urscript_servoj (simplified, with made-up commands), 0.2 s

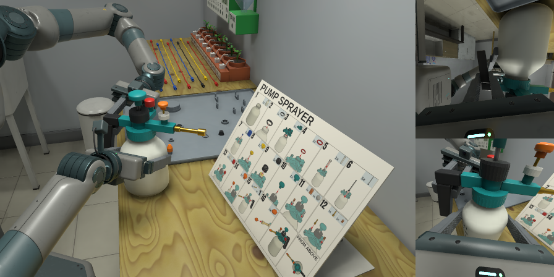R joints 55 23 -77 118 -118 38 -1, 457 189 93, 2 91 -42, 100 -2 -1, 117. L joints 46 83 -73 129 163 -42 88, 368 192 162, -2 -99 -17, 98 1 -21, 24. Torso joints 632. Base. Camera 836 -485 593, -25 82 -51, 96 29 0
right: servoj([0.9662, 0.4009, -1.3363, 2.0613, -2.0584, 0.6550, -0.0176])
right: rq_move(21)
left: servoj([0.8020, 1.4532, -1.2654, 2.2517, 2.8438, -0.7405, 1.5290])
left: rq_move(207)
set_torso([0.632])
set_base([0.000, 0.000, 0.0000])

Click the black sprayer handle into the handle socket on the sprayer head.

right: servoj([0.9669, 0.4007, -1.3370, 2.0612, -2.0575, 0.6551, -0.0187])
right: rq_move(41)
left: servoj([0.8060, 1.4451, -1.2639, 2.2420, 2.8400, -0.7413, 1.5407])
left: rq_move(255)
set_base([0.000, 0.000, 0.0001])
